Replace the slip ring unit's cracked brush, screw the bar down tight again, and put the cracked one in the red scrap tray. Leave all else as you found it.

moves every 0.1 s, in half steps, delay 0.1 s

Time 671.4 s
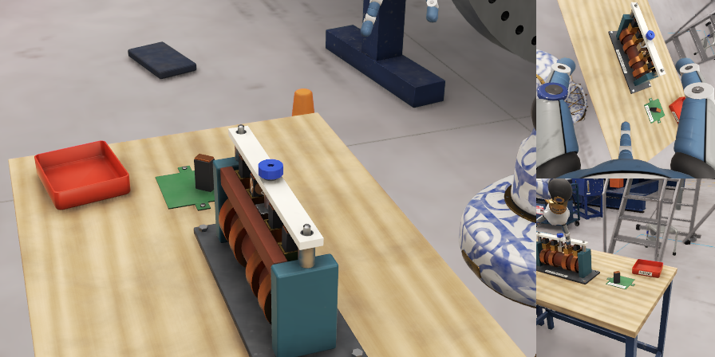C530 R543618591472567431409504541142t500418647i571541647m429541647e626573585

hold
R495500493503502499500t500506500i495497500m505497500
R487502479506504494500t500512500i490494500m510494500
R475504463510508490500t500511500i490494500m510494500
R466506448516512488500t500509499i491495499m509495499
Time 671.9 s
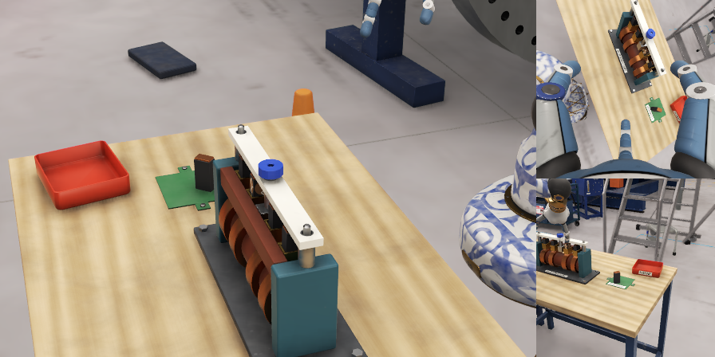C530 R541619588473570434410506543129t500427647i563536647m437536647e626573585

R456508433520516486500t500506500i491495500m509495500
R448510422523518483500t500505500i490495500m510495500
R442512416524520482500t500506500i490494500m510494500
R441512410525522480500t500507500i490494500m510494500
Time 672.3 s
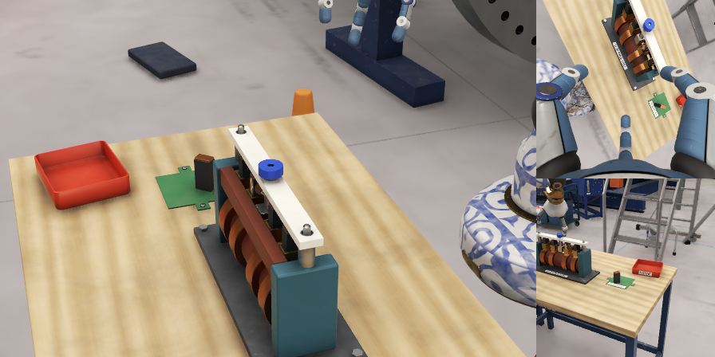C530 R532621574475582448416508554106t500436647i551530647m449530647e627573584

R439512409525522480500t500508500i490494500m510494500
R439514409527520481500t500508500i490494500m510494500
R439514409526520483500t500508500i490494500m510494500
R439512409524522482500t500508500i490494500m510494500
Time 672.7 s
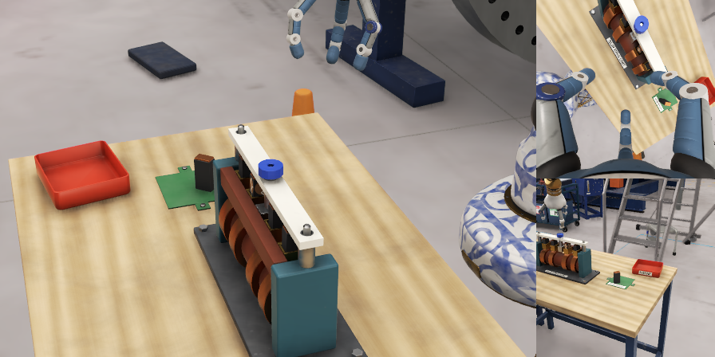C530 R518625553483594472428508569078t500447647i538522647m462522647e610573576

R440512412524522482500t500508500i495497500m505497500
R443514414524520482500t500511500i495497500m505497500
R448514422522518482500t500512500
R456512433520516486500t500504499i493496498m507496498
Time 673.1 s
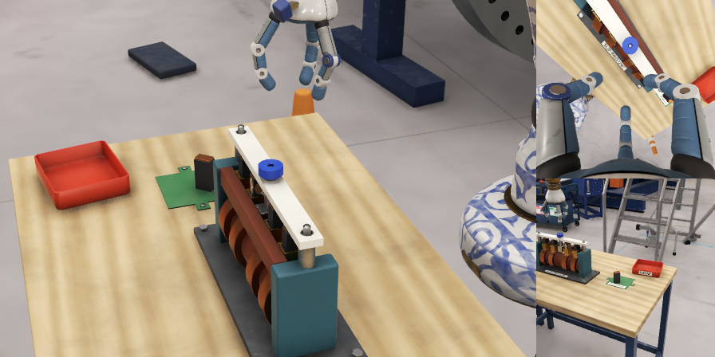C530 R508627538493599489439504579061t500458647i532518647m468518647e593576568

R466508448515512490500t500514496i481489493m519489493
R475506463509508492500t500501500i499500500m501500500
R486504480505504496500t500510498i493496498m507496498
R493502492t500497502i510506503m490506503
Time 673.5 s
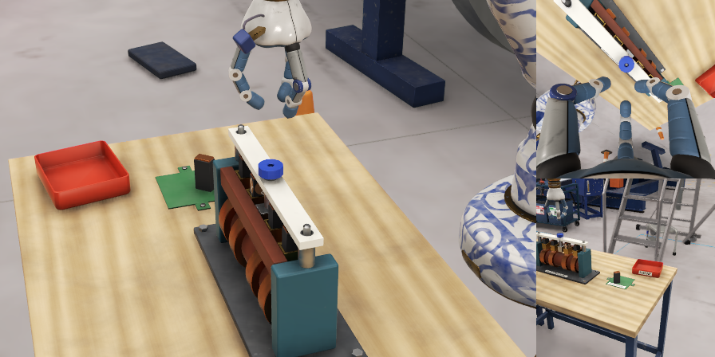C530 R501629528500600500445500584040t500467645i522513644m478513644e576586556

R501498498500500500500
hold
Rt500500501i503501501m497501501
R499508502t500501500
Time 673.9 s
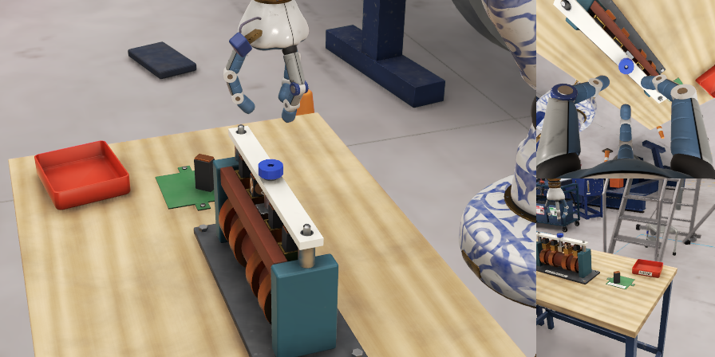C530 R501629527500600500445500584052t500465647i529517646m471517646e575588555

R498520499
R498536499
R499548497
R499556497
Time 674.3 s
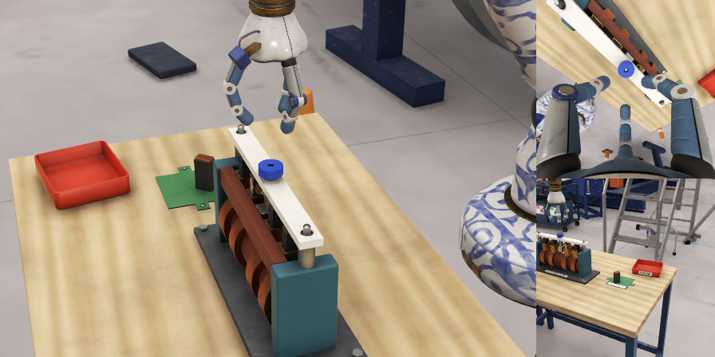C530 R500635527500600500445500584052t500466647i530517647m470517647e575587555

R498558496
R497552498
R498544499
R498536499
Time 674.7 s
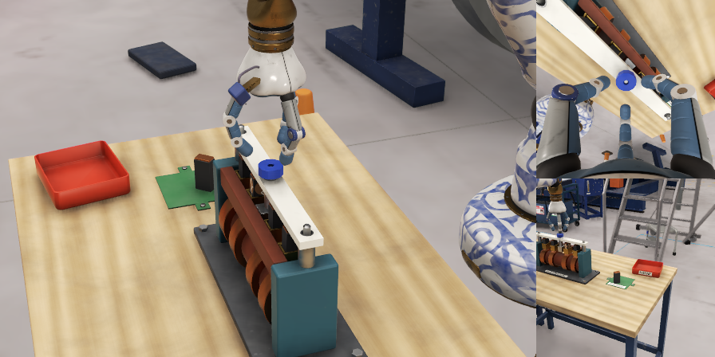C530 R500648527500600500445500584052t500466647i530517647m470517647e576586555

R500530500
R500526500
R500522500
R500516500
